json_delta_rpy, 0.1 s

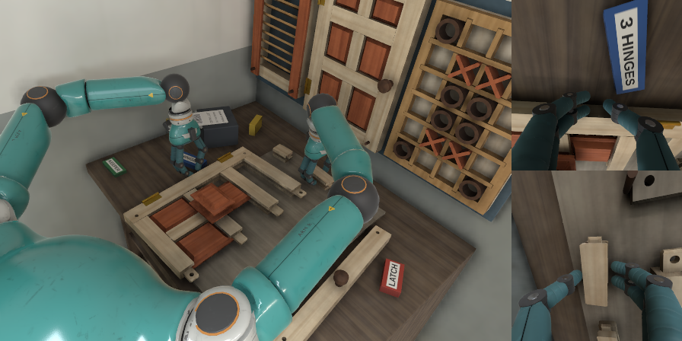R 693 -249 32, 16 -9 -98, -85 50 -18, 40, tips 0 -29 145, 12 28 146, -12 28 146. L 558 81 35, -8 -20 -98, 93 -38 0, 18, tips 0 18 146, 12 -17 147, -12 -17 147. Base. Camera -165 -346 742, 72 24 -65, 36 -93 6

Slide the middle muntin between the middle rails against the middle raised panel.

{"right": {"position": {"x": 0.0, "y": 0.1, "z": -1.2}, "grip": 0.29, "thumb": {"thumb_x": 0.0, "thumb_y": 4.3, "thumb_z": -0.1}, "index": {"index_x": 0.0, "index_y": -4.6, "index_z": -0.1}, "middle": {"middle_x": 0.0, "middle_y": -4.4, "middle_z": -0.1}}}
